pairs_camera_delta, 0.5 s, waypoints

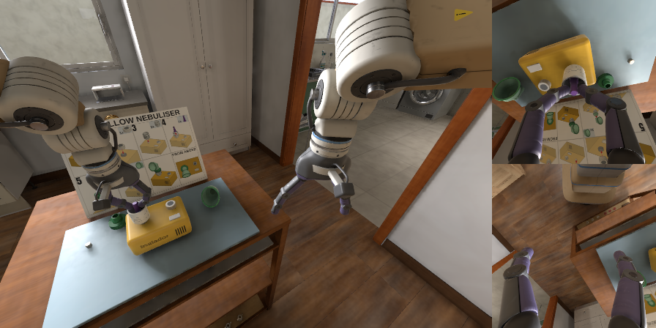R 137 96 398, 0 82 58, -100 0 1, 126, tips 0 -74 146, 0 74 147. L -286 103 481, -5 67 74, -96 17 -21, 11, tips 0 14 146, 0 -14 147. Base. Camera 511, 0 -82 -58

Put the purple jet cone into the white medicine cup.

R: position x=+0 y=+0 z=+0 | L: position x=-1 y=-10 z=-6 grip=+15 thumb thumb_x=+0 thumb_y=+9 thumb_z=+0 index index_x=+0 index_y=-7 index_z=+0 | base forward=+0 left=+0 turn_left=+0.0
